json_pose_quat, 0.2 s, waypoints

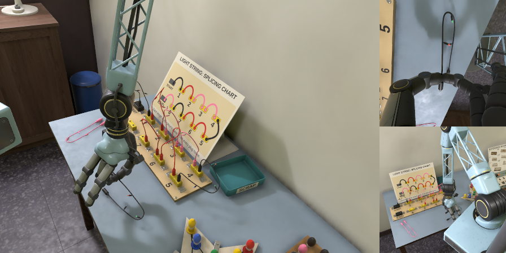R 397 -110 73, -11 2 -99, -98 18 11, 0, tips 0 -13 157, 30 113 166, 0 7 161, -30 113 166. Base. Camera -15 -559 751, 70 36 -61, 52 -85 9
{"arm": {"position": [0.397, -0.110, 0.073], "rotation": [0.036, 0.638, -0.768, -0.039], "gripper": 0.000, "thumb": [0.000, -0.013, 0.157], "index": [0.030, 0.113, 0.166], "middle": [0.000, 0.007, 0.161], "ring": [-0.030, 0.113, 0.166]}, "base": [0.000, 0.000, 0.000]}

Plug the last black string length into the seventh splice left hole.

{"arm": {"position": [0.397, -0.111, 0.073], "thumb": [0.000, -0.011, 0.156], "middle": [0.000, 0.001, 0.157]}}
